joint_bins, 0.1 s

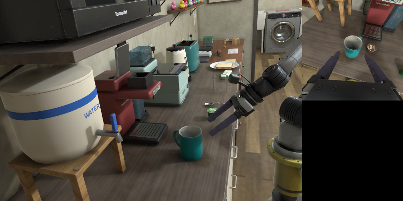R joints -44 -53 50 129 110 -26 90, 267 123 118, 75 16 -64, 21 -98 0, 80. Camera 168 843 525, 36 -85 -39, -93 -34 -11

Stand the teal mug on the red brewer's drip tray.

128 128 128 128 128 128 128 255
